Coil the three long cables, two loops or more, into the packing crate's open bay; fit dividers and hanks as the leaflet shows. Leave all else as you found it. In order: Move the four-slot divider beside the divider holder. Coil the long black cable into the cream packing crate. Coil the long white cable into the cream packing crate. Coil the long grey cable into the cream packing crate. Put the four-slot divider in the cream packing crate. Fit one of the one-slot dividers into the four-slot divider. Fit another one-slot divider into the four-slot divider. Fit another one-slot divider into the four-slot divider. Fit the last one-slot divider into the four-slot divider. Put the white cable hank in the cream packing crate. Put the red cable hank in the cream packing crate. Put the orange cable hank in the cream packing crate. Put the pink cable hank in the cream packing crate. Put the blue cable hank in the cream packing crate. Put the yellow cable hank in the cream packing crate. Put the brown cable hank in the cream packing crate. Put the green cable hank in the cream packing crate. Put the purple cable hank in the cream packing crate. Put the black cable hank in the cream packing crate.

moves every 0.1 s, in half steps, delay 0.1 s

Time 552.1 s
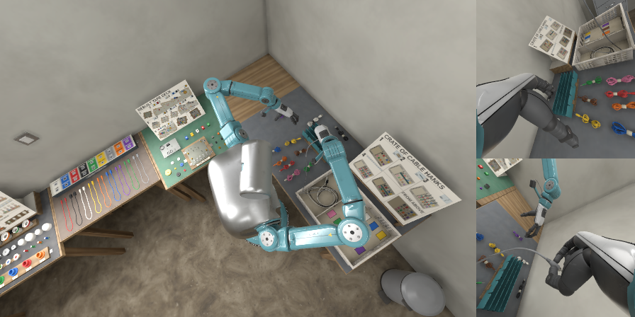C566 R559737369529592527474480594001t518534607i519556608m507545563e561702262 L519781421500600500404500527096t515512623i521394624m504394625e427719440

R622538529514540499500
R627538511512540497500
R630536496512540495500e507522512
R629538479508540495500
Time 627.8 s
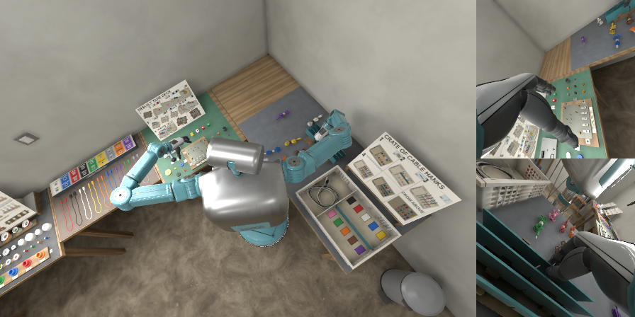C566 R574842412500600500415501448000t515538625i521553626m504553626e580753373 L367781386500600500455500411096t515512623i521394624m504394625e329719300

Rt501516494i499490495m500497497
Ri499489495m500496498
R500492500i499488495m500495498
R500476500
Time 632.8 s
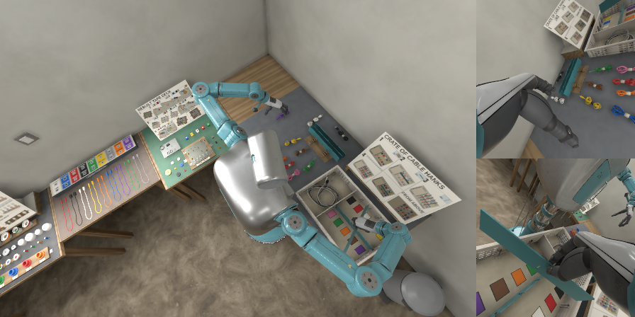C566 R599810273501600500418500558000t515539624i521552625m504553625e570738220 L507781435500600500400500507096t515512623i521394624m504394625e412719436

hold
hold
hold
hold
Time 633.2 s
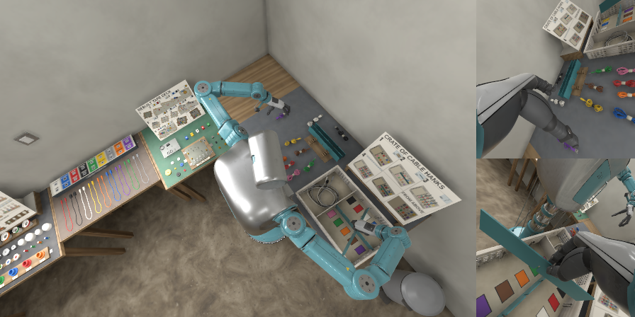C566 R598810271501600500420501559000t515539624i521552625m504553625e569738218 L509781435500600500400500509096t515512623i521394624m504394625e414719437

R517504491500508500500
R535508483502518498500
R554514476504528498500
R566518469504536496500
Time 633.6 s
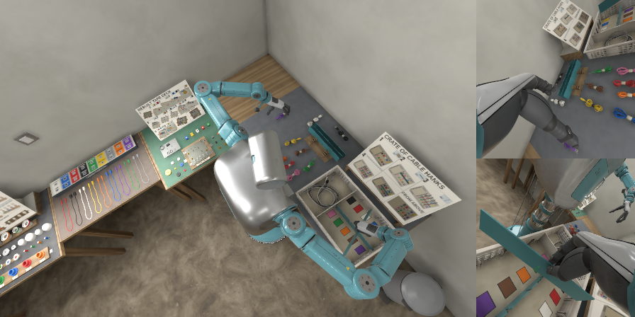C566 R601811270501600500423501564000t515539624i521552625m504553625e569739218 L509781435500600500400500509096t515512623i521394624m504394625e414719437

R572520467504538496500
R570520469504534496500
R552526476502522498500
R531528486500514498500
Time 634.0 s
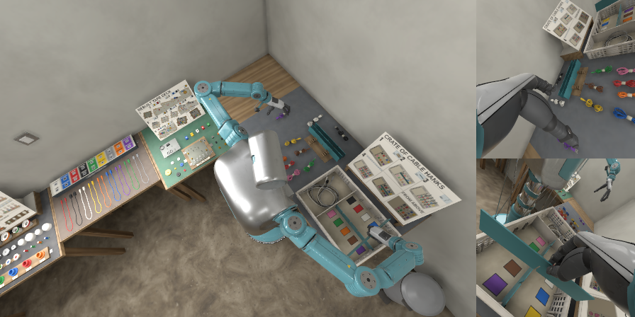C566 R616815263503600503442500582000t515539624i521552625m504553625e571741221 L509781435500600500400500509096t515512623i521394624m504394625e414719437

R514518493
R504506498
hold
Ri498488495
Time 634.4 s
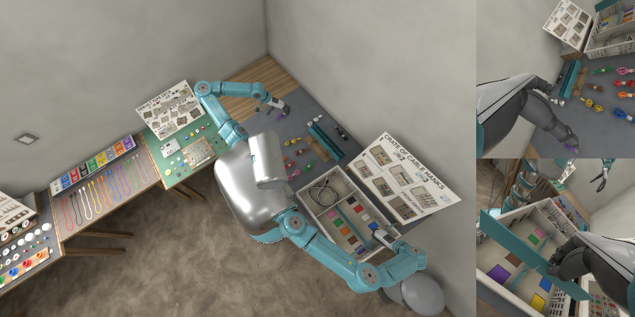C566 R620819261504600503448500585000t515539624i521552625m504553625e573743223 L509781435500600500400500509096t515512623i521394624m504394625e414719437

hold
hold
R498504500502502502500
R498508498504506506500
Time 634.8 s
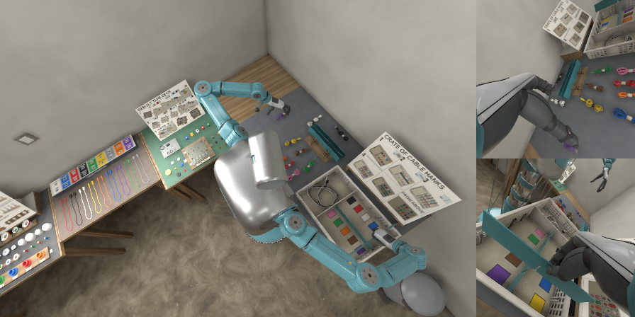C566 R620819261504600503447500585000t515539624i520552625m504553624e573743223 L509781435500600500400500509096t515512623i521394624m504394625e414719437

R500512498
R500514500
R500516502
R498514500
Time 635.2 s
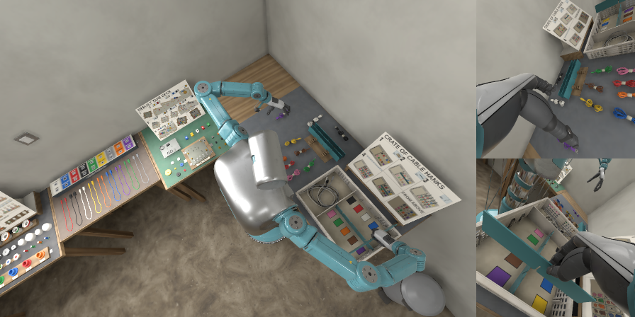C566 R620821261502600505450497586000t515539624i519552625m504553624e573744224 L509781435500600500400500509096t515512623i521394624m504394625e414719437

R498508498
R496502496
hold
R498502500500500502500
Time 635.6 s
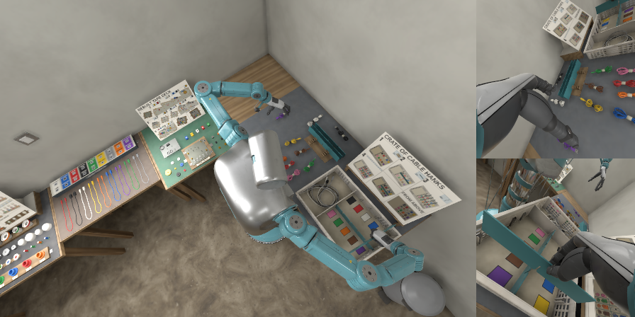C566 R619823261502600505450497586000t515539624i519552625m504553624e573745224 L509781435500600500400500509096t515512623i521394624m504394625e414719437

R500508500498500502500
R502512500498500504500
R502516502498500504500
R502516502498500504500m501497499
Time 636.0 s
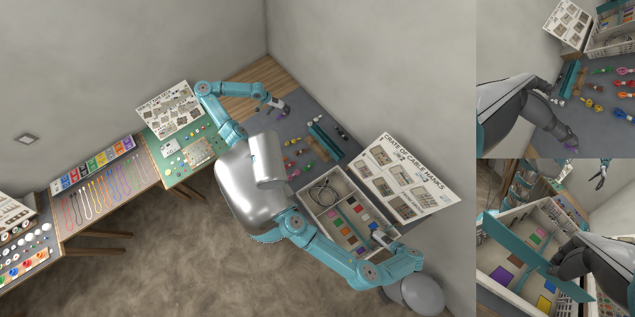C566 R619825261500600504450497586000t515539624i519552625m504553624e574746225 L509781435500600500400500509096t515512623i521394624m504394625e414719437

R502516502496500502500
R502516502496500502500
hold
hold
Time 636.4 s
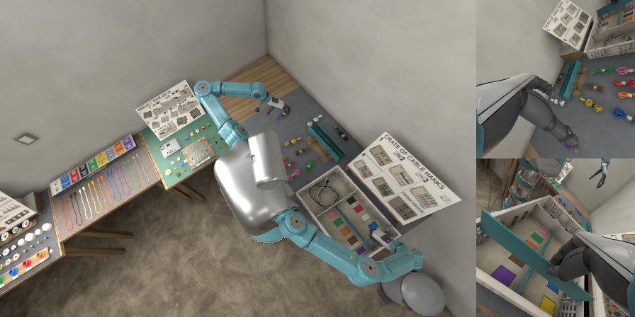C566 R620828261498600502450497586000t515539624i519552625m504553625e576748229 L509781435500600500400500509096t515512623i521394624m504394625e414719437

hold
R500502500502500502500
R500504500504500504500
R500510500e511506513
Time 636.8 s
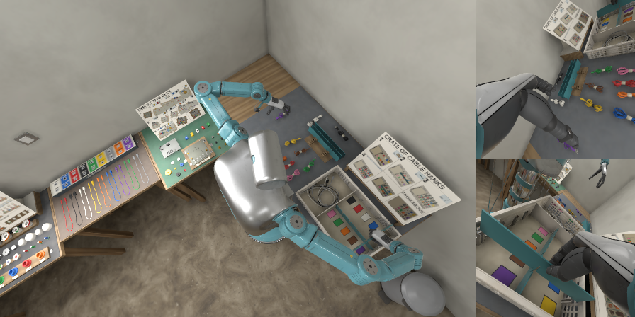C566 R620829261497600503450496586000t515539624i519552625m505553625e576749229 L509781435500600500400500509096t515512623i521394624m504394625e414719437

R500518498500498502500
R500522500
R500524500
R500528500
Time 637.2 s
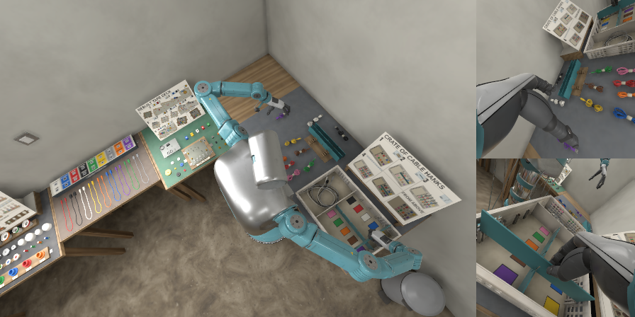C566 R619833261495600503449495586000t515539624i519552625m505553625e578751232 L509781435500600500400500509096t515512623i521394624m504394625e414719437

R500532500
R500534500t501514495e499532516
R500534500e497536516
R498530500
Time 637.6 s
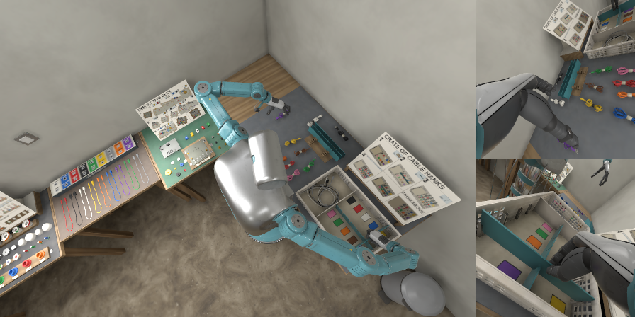C566 R620839261495600503449495586000t515539624i519552625m505553625e578756236 L509781435500600500400500509096t515512623i521394624m504394625e414719437

R500524500
R500514500
hold
hold
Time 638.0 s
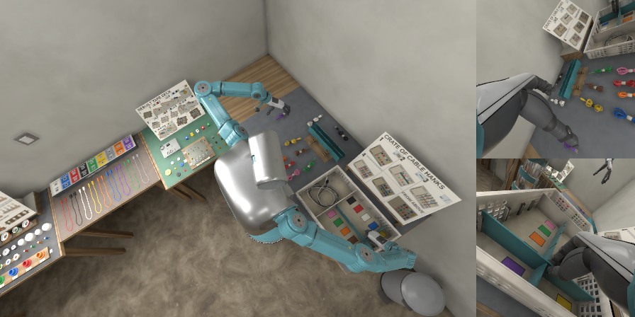C566 R619844261495600503449495586000t514539624i519552625m505553625e578761239 L509781435500600500400500509096t515512623i521394624m504394625e414719437

hold
hold
R502502500
hold
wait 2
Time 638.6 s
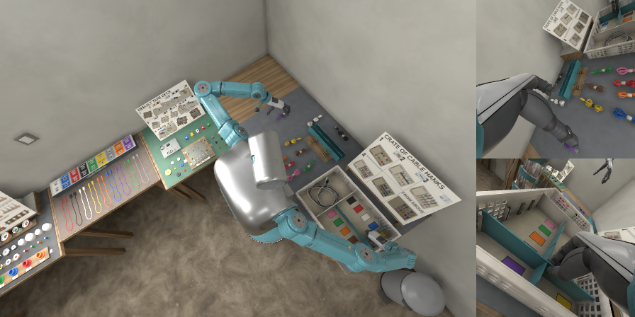C566 R620844261496600503449495586000t514538624i519552626m504553625e578761239 L509781435500600500400500509096t515512623i521394624m504394625e414719437

Rt501507498i500494498m500498500
Rt500499500i500499500m500499500
Ri500501500m500501500
Rt500499500i500502500m500502500
Rt500498500i500502500m500503500
Rt500497500i500503500m500503500
R500494500t500495500i500507500m500505500
R500484500t501497500i501506500
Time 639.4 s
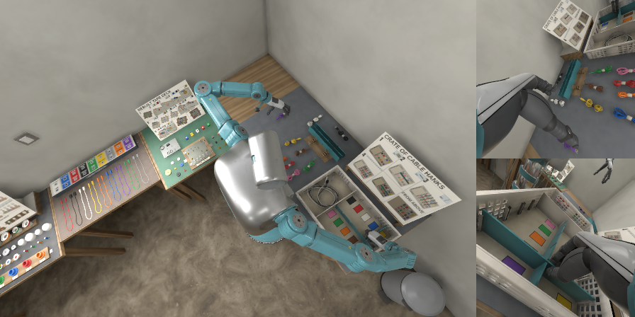C566 R620844261496600503449495586005t514536624i519555626m504556625e578761240 L509781435500600500400500509096t515512623i521394624m504394625e414719437

R500468500m500503500
R500452502
R498432502i501500500
R493416509
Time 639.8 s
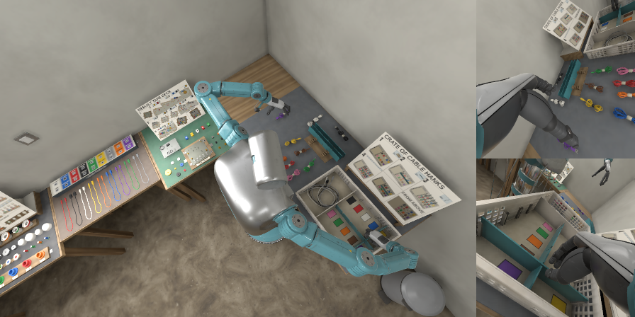C566 R620838261496600503449495586012t515533624i520561626m504560625e577756235 L509781435500600500400500509096t515512623i521394624m504394625e414719437

R480414524
R465422541
R454436556
R448446562
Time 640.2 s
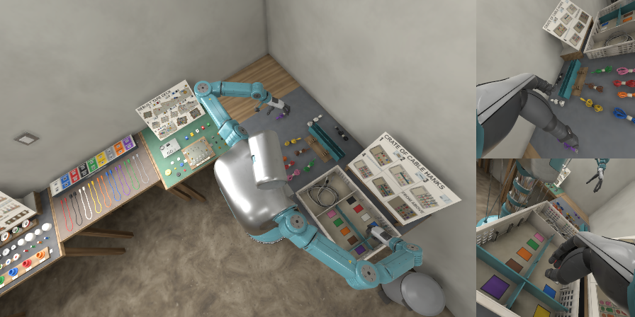C566 R617822265496600503449496586012t515533624i521561626m504560625e573746224 L509781435500600500400500509096t515512623i521394624m504394625e414719437

R454458556
R465468543
R480482524
hold
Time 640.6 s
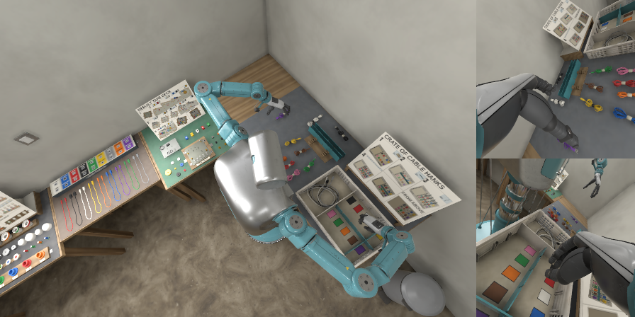C566 R607812276496600503449496586012t515533624i521561626m504560625e569742219 L509781435500600500400500509096t515512623i521394624m504394625e414719437

hold
hold
B500501503
B501502510
